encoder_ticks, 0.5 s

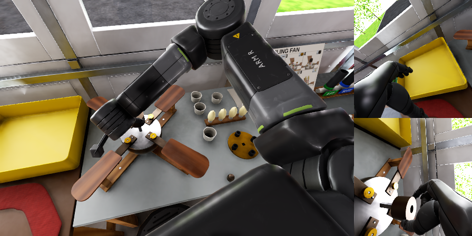R joints 102 14 -115 116 -133 92 -105, 443 -65 202, 22 -54 -81, 93 37 1, 33, tips 17 12 124, 16 75 125, 7 45 63, -10 43 56, -22 42 51. L joints 121 77 -109 116 77 -68 42, 447 352 324, 0 0 -100, -100 0 0, 96, tips 15 12 123, 21 -106 124, 4 -106 125, -13 -107 122, -28 -104 102. Torso joints 358. Base. Head -28 52. Camera 61 -33 643, 54 -29 -79, -47 -88 0
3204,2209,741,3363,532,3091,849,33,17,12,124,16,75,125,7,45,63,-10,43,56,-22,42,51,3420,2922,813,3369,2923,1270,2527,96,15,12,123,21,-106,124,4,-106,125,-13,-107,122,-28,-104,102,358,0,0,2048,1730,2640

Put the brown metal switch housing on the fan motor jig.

3195,2205,733,3359,522,3088,856,18,19,42,118,19,46,117,7,45,63,-10,44,56,-22,42,51,3420,2922,813,3369,2923,1270,2527,96,15,12,123,21,-106,124,4,-106,125,-13,-107,122,-28,-104,102,358,0,0,2048,1731,2639
